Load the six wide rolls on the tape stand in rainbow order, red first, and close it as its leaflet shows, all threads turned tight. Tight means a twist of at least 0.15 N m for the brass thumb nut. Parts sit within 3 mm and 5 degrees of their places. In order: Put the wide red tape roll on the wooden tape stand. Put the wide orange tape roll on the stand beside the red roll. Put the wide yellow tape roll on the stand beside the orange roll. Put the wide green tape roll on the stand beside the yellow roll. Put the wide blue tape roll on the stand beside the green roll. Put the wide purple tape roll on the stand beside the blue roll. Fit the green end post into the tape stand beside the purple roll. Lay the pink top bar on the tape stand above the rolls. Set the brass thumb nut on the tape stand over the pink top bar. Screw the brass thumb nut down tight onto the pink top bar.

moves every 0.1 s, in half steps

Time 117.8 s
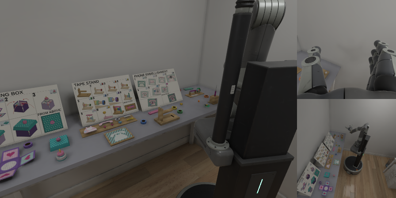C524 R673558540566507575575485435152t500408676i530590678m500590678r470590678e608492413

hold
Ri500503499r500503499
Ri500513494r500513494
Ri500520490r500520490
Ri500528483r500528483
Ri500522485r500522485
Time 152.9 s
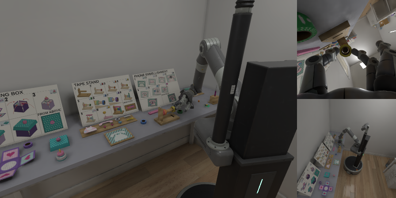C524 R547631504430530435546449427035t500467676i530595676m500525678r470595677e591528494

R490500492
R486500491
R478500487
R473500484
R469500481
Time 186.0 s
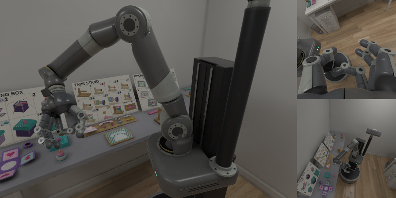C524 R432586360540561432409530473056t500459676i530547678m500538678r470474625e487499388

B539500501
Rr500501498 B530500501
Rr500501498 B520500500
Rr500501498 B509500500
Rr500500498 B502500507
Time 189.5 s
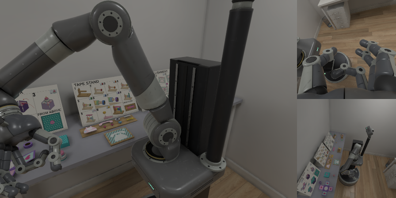C524 R431586322560561448422530445056t500459676i530547678m500538678r470475619e476499368

hold
hold
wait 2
R491500509504502505500
R485500518509506511500
R479500527518510520500
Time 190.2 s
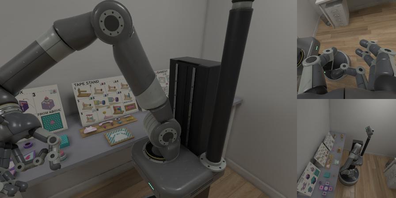C524 R429586323558564449421529447056t500459676i530547678m500538678r470475619e478498369

R473504532525514527500
R468508539527518531500
R463510545527520534500
R457510551526520536500
R455514554526522533500
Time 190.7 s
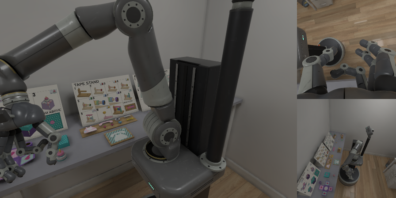C524 R419589335527588461406514468056t500459676i530547678m500538678r470475619e492494372

R450516558526524533500
R445518561524526532500
R440520568523528531500
R437526573519528528500
R431528577517528524500
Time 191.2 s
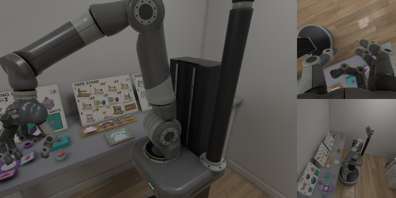C524 R402595353494597478401492493056t500459676i530547678m500538678r470475619e498492375

R429530580515530520500
R425530582510530517500
R424532584508528513500
R422534587504528508500
R422536587499528504500
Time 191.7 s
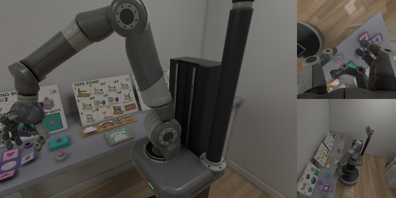C524 R384602374478597489403480516056t500459676i530547678m500538678r470475619e486495373

R421536588496528502500
R422536590494526498500
R422538587491526496500
R421540588488526496500
R422542587487526498500
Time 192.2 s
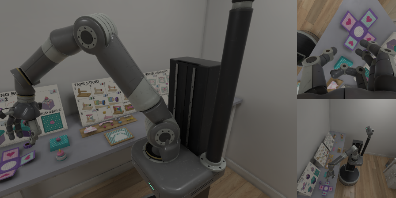C524 R360613400478597489411485543056t500459676i530547678m500538678r470475619e460507376

R423544588485528497500
R425546586482528497500
R427550583481526499500
R437550573482524502500
R446548560484522506500
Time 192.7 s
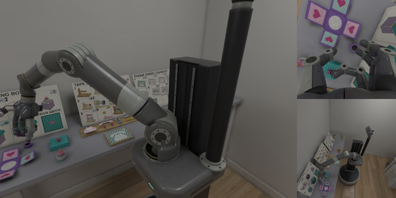C524 R340626422478595479425497565056t500459676i530547678m500538678r470475619e438528391

R463544542489516505500
R478538524495508504500
R489522509
R498508503
R502500501
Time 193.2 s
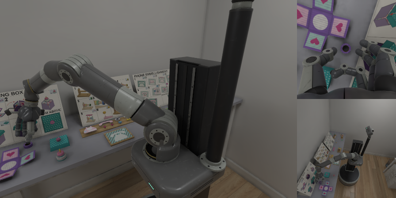C524 R334633428474593476430499571056t500459676i530547678m500538678r470475619e433537398

hold
R500500497
hold
hold
R500500497
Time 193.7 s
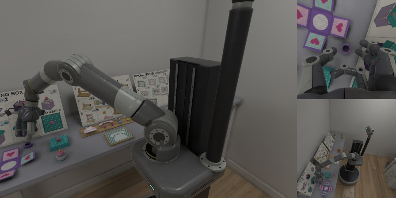C524 R334633428474593476430498571056t500459676i530547678m500538678r470475619e433537397

hold
hold
hold
R500510500
R498524499
R497532498
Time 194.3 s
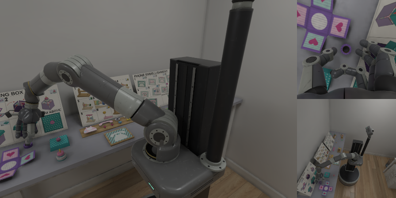C524 R334637427474593476430498571056t500459676i530547678m500538678r470475619e432538397

R497534498
R500530500
R502522501
R500514500
R500510500
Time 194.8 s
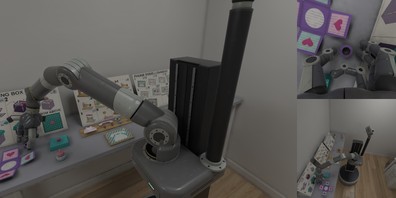C524 R333643427474593476430498571056t500459676i530547678m500538678r470475619e431541398

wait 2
R500504503m500496501
Rt500509500
Rt500505502
Rm500495501
R499504502m500495501
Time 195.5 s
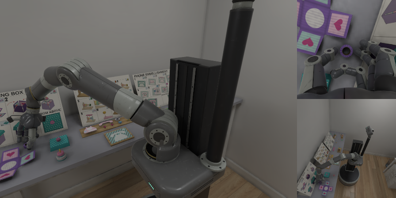C524 R333643427474593476430499571048t500462677i530547678m500534679r470475619e430541398

Rm500494500
Rm500493499
Rm500493499
Rm500494499
R500506500m500494499
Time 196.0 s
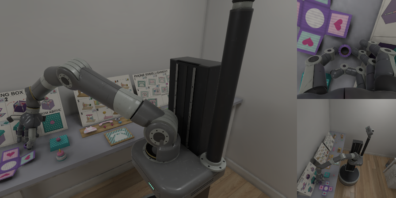C524 R333643427474593475430499571040t500462678i530547678m500525679r470475619e430541398

Rm500494499
hold
R500502500
R502484497
R507458493500502500500
R522428486496514499500t500503500
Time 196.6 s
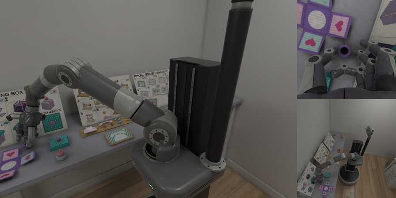C524 R334641427474593476430499571038t500462678i530547678m500523679r470475619e432538397

R541414477493526495500t500504501
R556412466490534493500t500505501
R566418458489540492500
R575426455488542489500
R579432453488544489500
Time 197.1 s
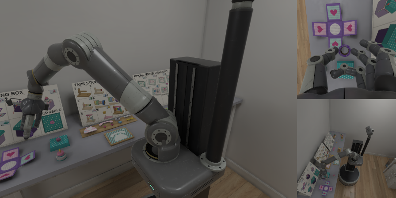C524 R349616418470593477457509590037t500463679i530547678m500523679r470475619e448516386

R582438450486544488500
R583442448483544486500
R584446447478544482500
R586450448474542482500
R584454449472540480500
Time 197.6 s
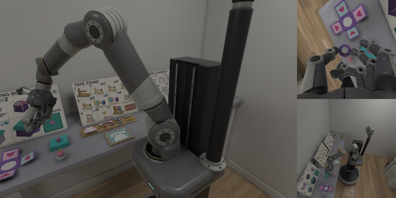C524 R372601404471592473500528596037t500463680i530547678m500523679r470475619e472500377

R583456451467538477500
R579460453461536475500
R575466455460534474500
R570470459458532473500
R566472461454528472500
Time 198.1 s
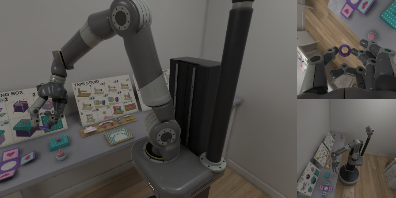C524 R394591391477584452539554575037t500463680i530547678m500523679r470475619e489494379

R556478469457522475500
R543484477463518476500
R533490481472512480500
R521492488480508486500
R512496494489502492500
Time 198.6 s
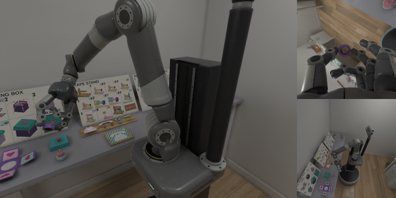C524 R405586384481571433559563550037t500463680i530547678m500523679r470475619e491494381

hold
hold
R499500502500500500500
hold
B496500501
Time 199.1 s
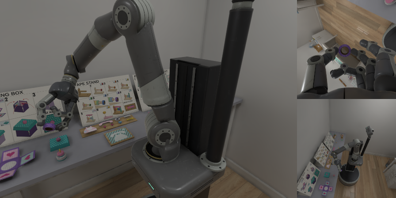C524 R406586384482569430561564548037t500463680i530547678m500523679r470475619e490494381

B489500500
B482500500
B475500500
B467500500
B460500500
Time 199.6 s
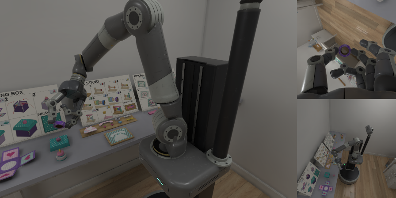C524 R415586389482570430561563548037t500463680i530547678m500523679r470475619e500494387

B455500500
B449500499
B444500499
B439500500
B436500500
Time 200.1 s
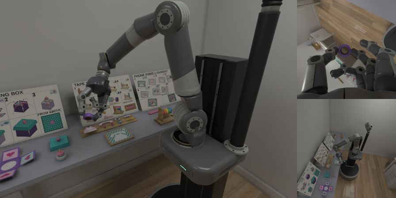C524 R437586403482569430561563548037t500463680i530547678m500523679r470475619e524494403

B433500499
B431500499
B429500499
B429500500
B429500500
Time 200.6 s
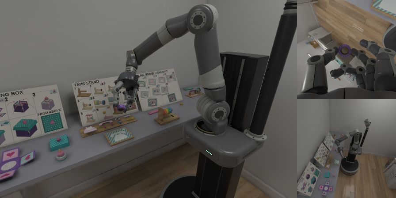C524 R472586426482569430561564547037t500463680i530547678m500523679r470475619e557494423

B431500500
B433500499
B435500499
B438500499
B443500500
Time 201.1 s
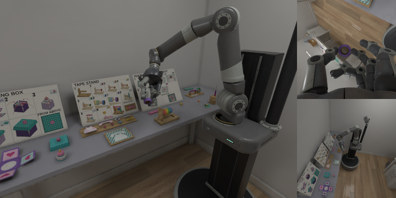C524 R503586446482569430561564547037t500463680i530547678m500523679r470475619e588494443

B449500500
B454500500
B459500499
B466500499
B473500500
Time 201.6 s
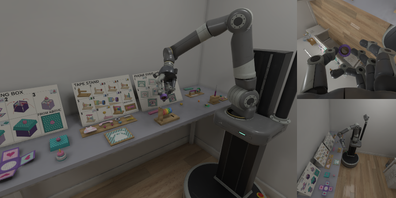C524 R524586459482569430561564547037t500463680i530547678m500523679r470475619e608494455

B480500500
B488500500
hold
B500500495
B500500484
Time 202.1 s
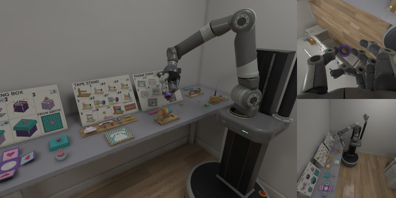C524 R528586462481569430561564547037t500463680i530547678m500523679r470475619e613494459

R502500501 B500500472
B500500462
R499500502 B500500452
B500500443
B500500436
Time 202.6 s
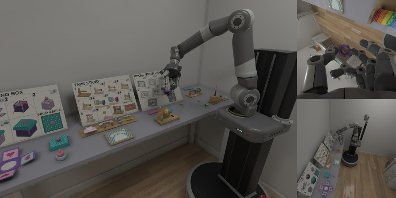C524 R529586478472569434567563538037t500463680i530547678m500523679r470475619e613494464

B500500430
R502500501 B500500426
B500500423
R500500500500502500500 B500500423
B500500423
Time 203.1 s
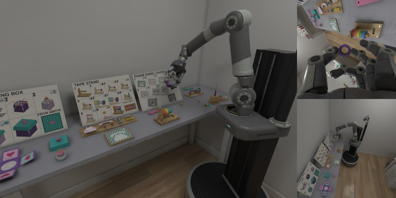C524 R540586514453569445576564516037t500463680i530547678m500523679r470475619e615494474

B500500426
B500500431
B500500436
B500500443
B500500452
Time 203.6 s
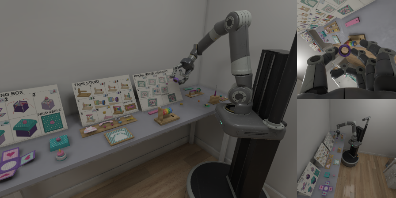C524 R556586540441569459577564496037t500463680i530547678m500523679r470475619e619494482

B500500462
R500500498 B500500473
B500500484
R498500498500498500500
R498500498
